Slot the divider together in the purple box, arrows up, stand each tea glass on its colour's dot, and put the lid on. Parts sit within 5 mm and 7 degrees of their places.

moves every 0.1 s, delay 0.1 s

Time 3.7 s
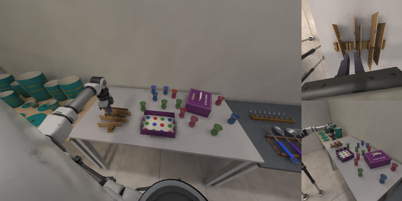C541 R431628365500600500499500600013e426572275

R502509506501508500500
R502504503501504500500
R501502501
hold
hold
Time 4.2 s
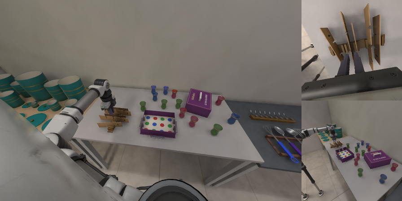C541 R432632368500600500513500599013e427574278

hold
R500507499
R499514498
R499520497500501500500
R499520498
R500519499
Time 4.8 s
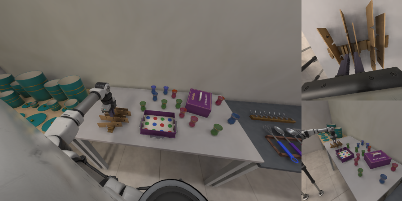C541 R432638367500600500514500599013e426576277

R499517500
R500515500
R500512500
R500507500
hold
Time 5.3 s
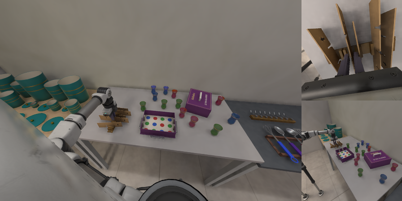C541 R432646367500600500514500599013e426580277

hold
R500500500500500500487
hold
hold
hold
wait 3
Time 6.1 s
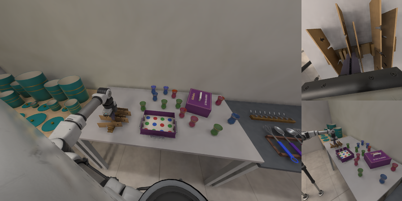C541 R432646367500600500514500599002e426581277

hold
R500489500
R501477500
R501463500
R505458500
R522462499499500501500
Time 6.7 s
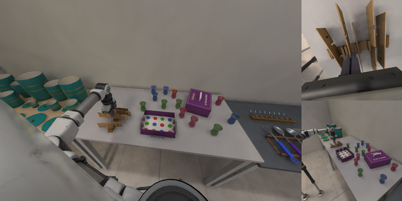C541 R432636367500600501514499599002e426577277

R541473499e503489505
R555484499
R558491499500500500500
R560494498
R560495498500500501500
